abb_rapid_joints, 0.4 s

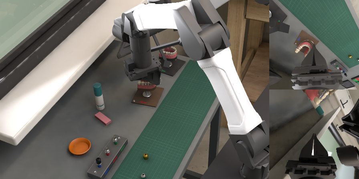R joints 32 60 67 -28 61 39, 584 149 928, 49 86 -14, -59 44 68, 2. L joints 15 37 78 67 89 73, 444 152 880, -2 0 -100, -85 52 2, 0. Camera -134 971 1723, 48 -58 -65, -81 -58 -7
T_ROB_R: MoveAbsJ [31.8,59.5,67.4,-27.9,61.4,38.9], vmax, fine, tool0;
T_ROB_R: g_MoveTo 1.7;
T_ROB_L: MoveAbsJ [14.9,37.0,77.5,66.6,89.4,73.5], vmax, fine, tool0;
T_ROB_L: g_MoveTo 0.0;

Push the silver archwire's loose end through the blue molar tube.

T_ROB_R: g_MoveTo 2.1;
T_ROB_L: MoveAbsJ [14.5,37.0,77.5,65.3,89.4,72.9], vmax, fine, tool0;
